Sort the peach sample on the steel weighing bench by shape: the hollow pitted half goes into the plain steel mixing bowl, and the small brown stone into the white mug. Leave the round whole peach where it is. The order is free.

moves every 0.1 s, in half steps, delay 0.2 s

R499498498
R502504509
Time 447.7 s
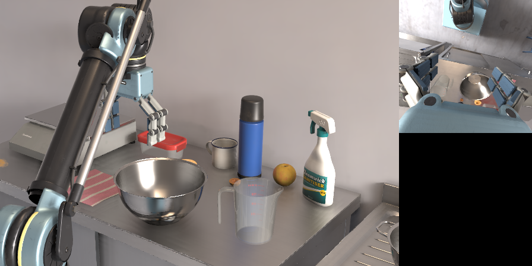C521 R471635591500600500419500558120

R510512524
R521524548502498499500
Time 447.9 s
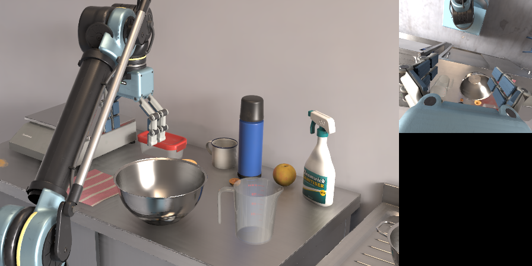C521 R471635591499600500419500558119

R531534570
R541542587503496497500
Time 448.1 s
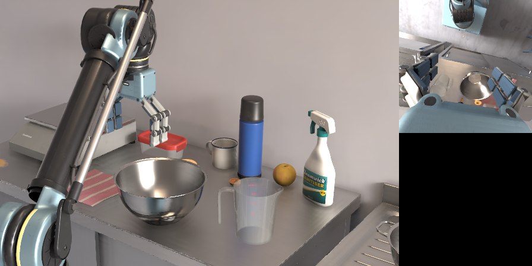C521 R472637594499600500419500558119

R545546595505496497500
R547548595506494495500
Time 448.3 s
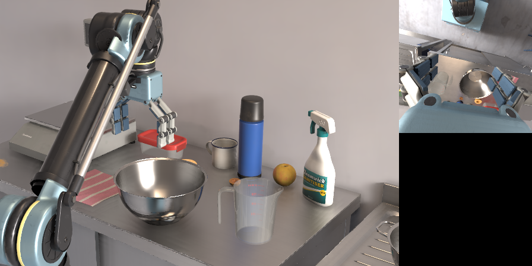C521 R476641602500600501418499557119

R546548597506494495500
R546546597506494495500
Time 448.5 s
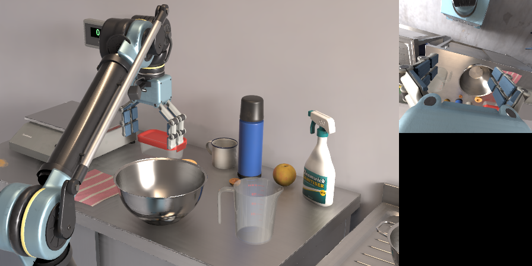C521 R481645612501600502417499556119

R546546597507494496500
R548548598507494496500
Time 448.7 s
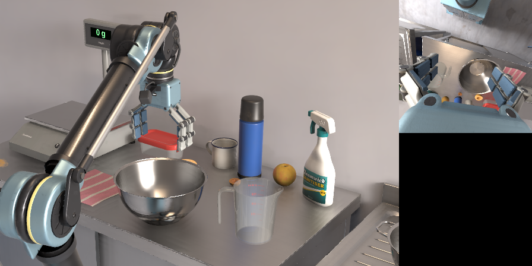C521 R486650622502600503416500554119

R548548598507496498460
R548548598505496497460
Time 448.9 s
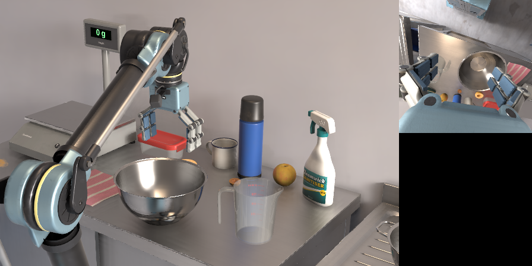C521 R490655632503600506415499552119

R546546597506494495460
R546546597507494496460
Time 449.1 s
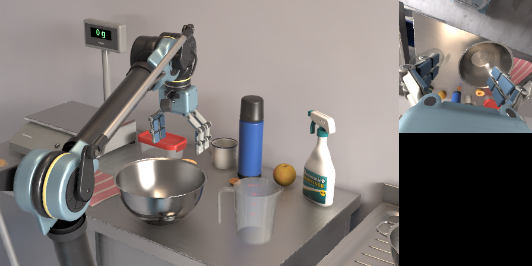C521 R494659640503600507414499551117

R546546597507494496481
R546546597507494496500
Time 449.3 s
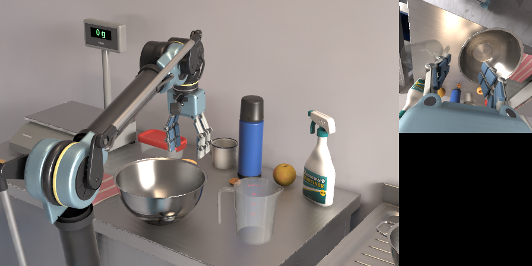C521 R500665652504600509413499549072

R546546597506496495500
R546546597505496497500
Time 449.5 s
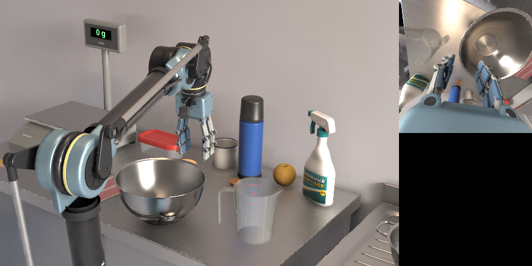C521 R505670662505599511412499547058

R548548600505494497500
R546548597507494496500
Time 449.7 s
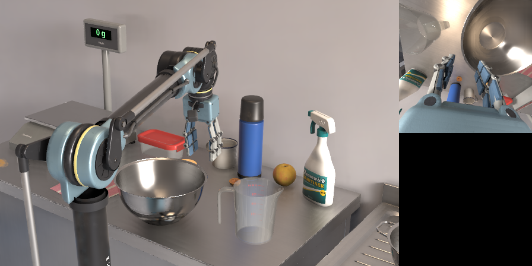C521 R510675672506599512411499546058

R546546597507494496500
R546546597507496496500
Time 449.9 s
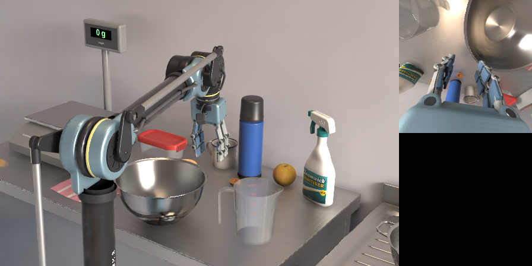C521 R515680682506599514410499544058

R546550597505494497500
R544554592505494497500
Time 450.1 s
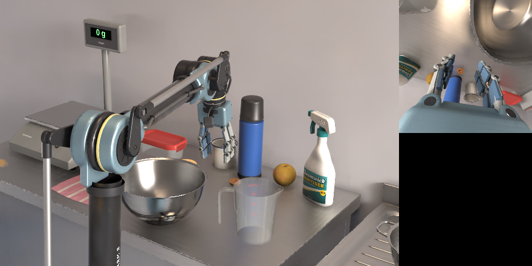C521 R520685692507598516409499542058

R541558587505496497500
R533558570505496497500
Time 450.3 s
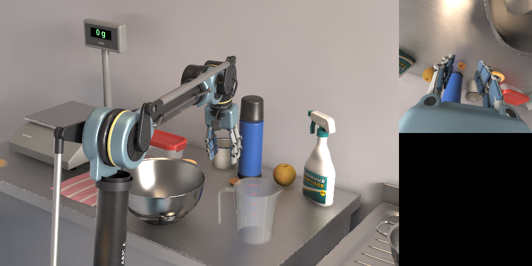C521 R525691702507598518409499540058

R524558551505496497500
R513548527
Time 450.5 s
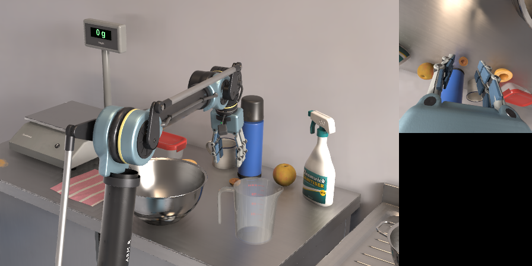C521 R528695708508598519408500540058

R505536512
R499520502
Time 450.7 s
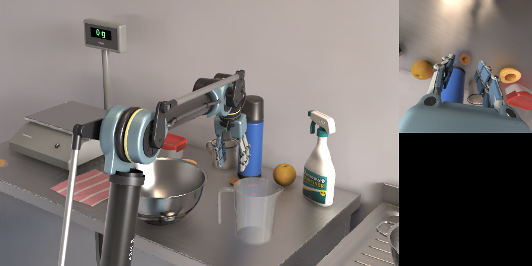C521 R532703715508598520407500538058

hold
hold
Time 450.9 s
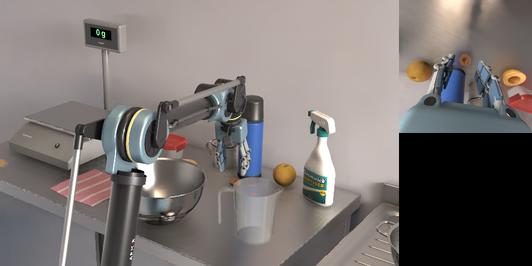C521 R532707716508597521407500538058

hold
hold
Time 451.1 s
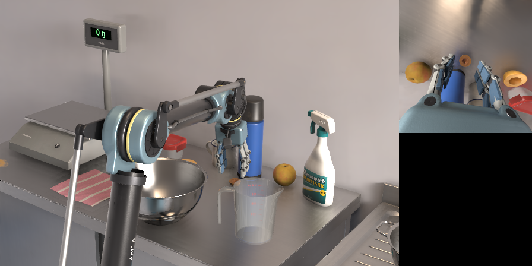C521 R532707716508597521407500538058

hold
R497494497
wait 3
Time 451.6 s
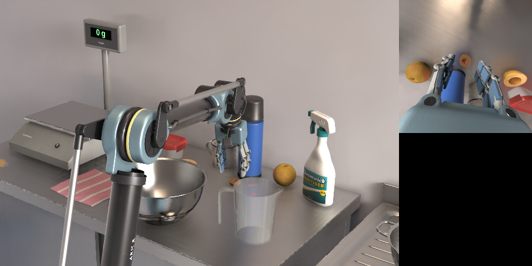C521 R532707716508597521407500538058

R501512502
R503530505
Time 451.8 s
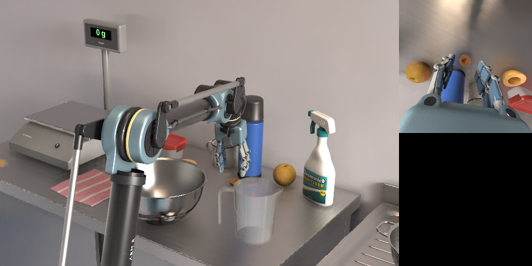C521 R532707716508597521407500538058

R505546510
R505548510501500498491
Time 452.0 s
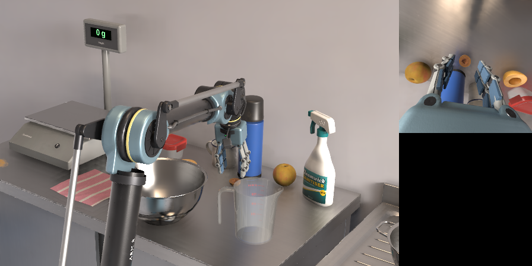C521 R532709716508597521407500538058

R505540510
R501526504
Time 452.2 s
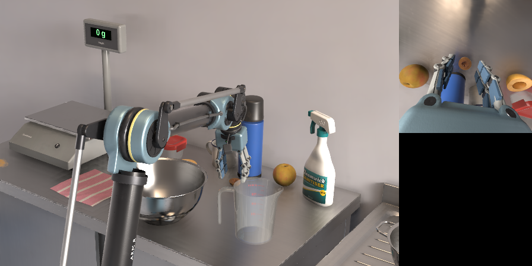C521 R533714717508597521407500538057

R499510502
hold
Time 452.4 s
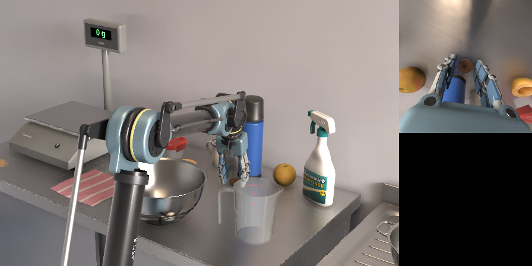C521 R533718718509597521407500538049

hold
R499496498500500500482
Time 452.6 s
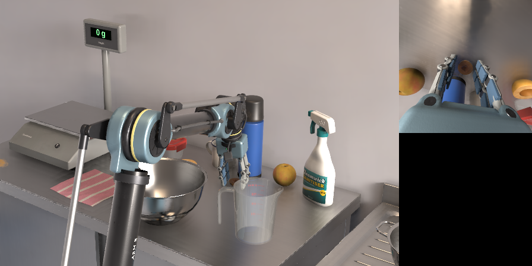C521 R533719719509597521407500538049

hold
hold
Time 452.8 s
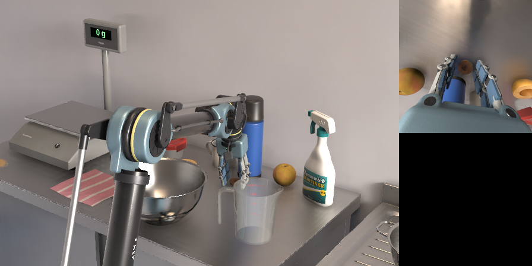C521 R533719719509597521407500538049

R500498500
hold
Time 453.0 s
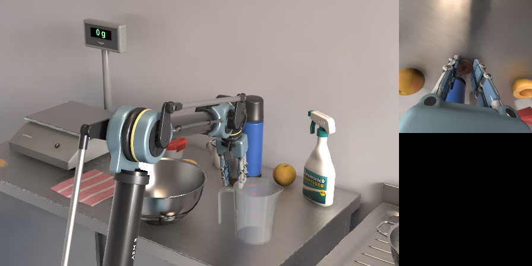C521 R533719718509597521407500538033

hold
hold
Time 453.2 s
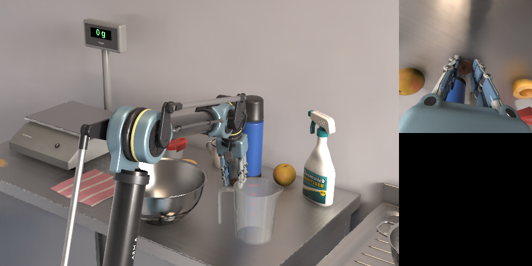C521 R533719719509597521407500538032

R499482498
R498462499
R490436505498496499500
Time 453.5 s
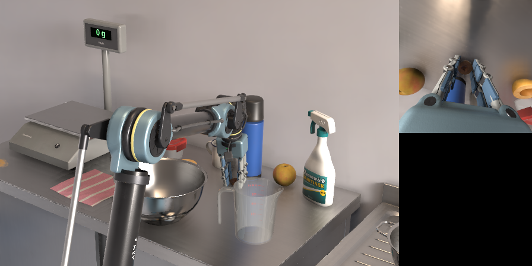C521 R533719719509597521407500538032

R479422515497492497500
R458422529497490495500
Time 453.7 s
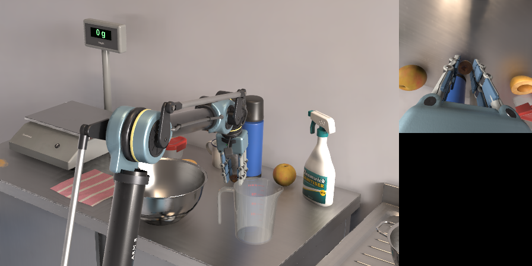C521 R533714719509597521407500538032

R439434543497488495500
R427452558498486493500
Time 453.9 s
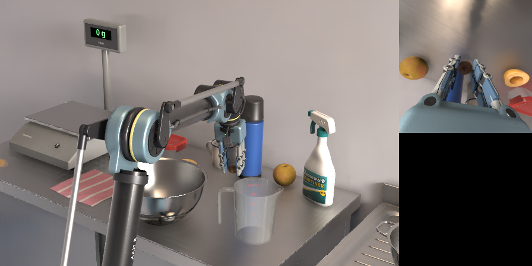C521 R532708720509598520407501535032

R422466565496486493500
R432470576495486494500
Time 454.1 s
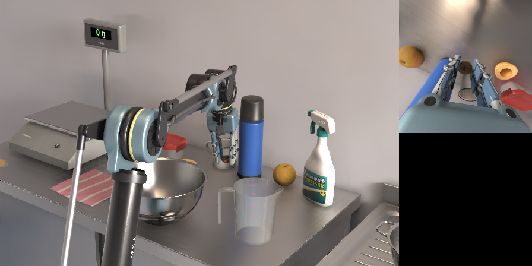C521 R524700725510598519405504531032

R451464581497486495500
R488458584497486495500
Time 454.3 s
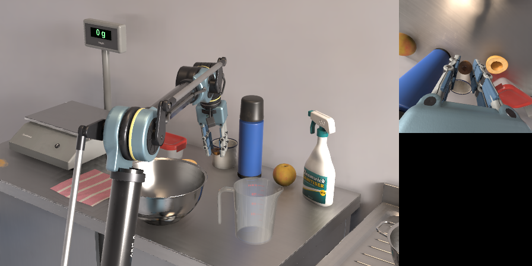C521 R519698730512598518404507527032

R522454582497486495500
R548462577497486495500
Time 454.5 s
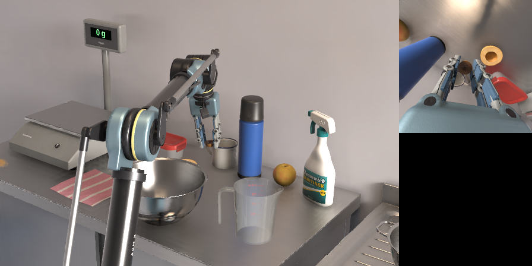C521 R513693741513598517403509521032

R556472565498486493500
R549500546498486493500
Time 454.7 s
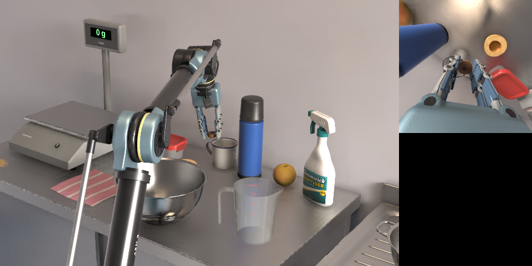C521 R515690747513598516402511517032

R535524529498488493500
R517532513499492496500
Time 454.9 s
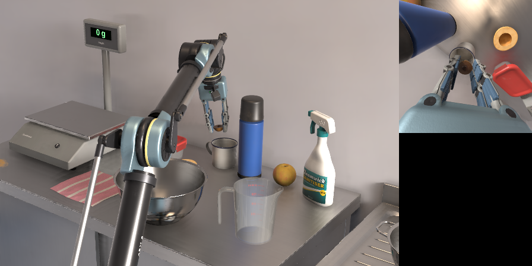C521 R522687755515598515402513511032

R505524504501494498500
R499510496
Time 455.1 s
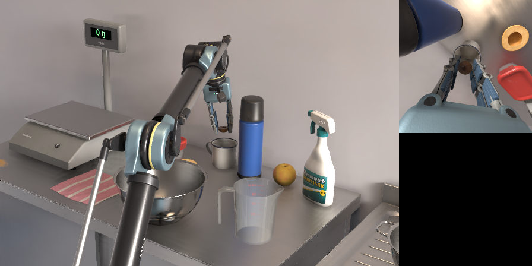C521 R525690758516598515401515507032

R499502498
hold
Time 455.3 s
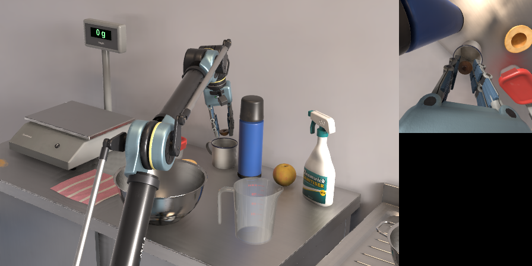C521 R525693758516598515401516505032

hold
hold
R500512500
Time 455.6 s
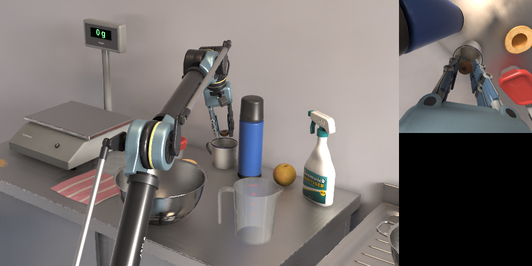C521 R525693758516597515401516505032

R500526500
R500530500
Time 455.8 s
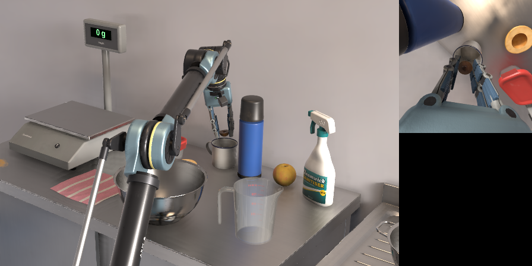C521 R525693758516597515401516505032

R500522500500500500510
R500512500
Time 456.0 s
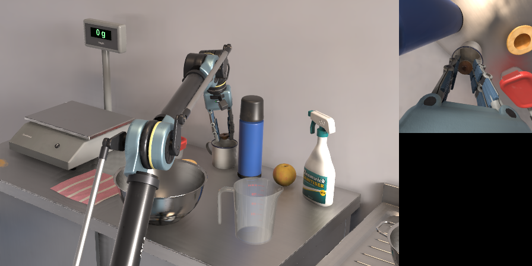C521 R525697758516597515401516505032

hold
hold
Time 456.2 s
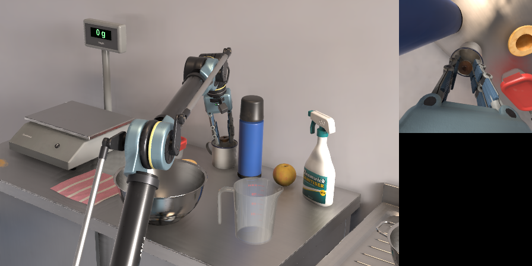C521 R525699759516597515401516505037

hold
hold
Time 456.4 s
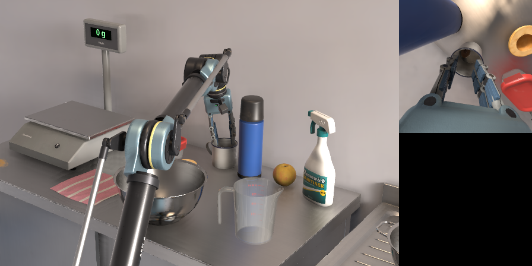C521 R525699759516597515401515505042

hold
R498488499
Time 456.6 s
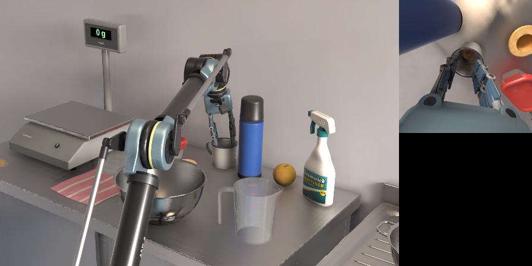C521 R525699759516598515401515505042

R498474499498498499500
R495456496498490499500
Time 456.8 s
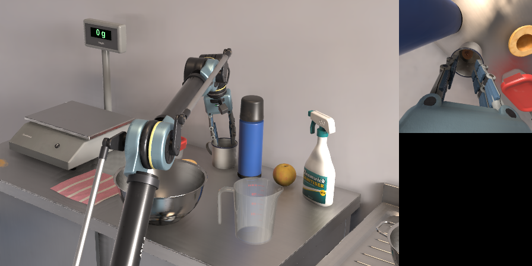C521 R525699759516598515401515505042

R490448493496480501500
R472444481493472502500
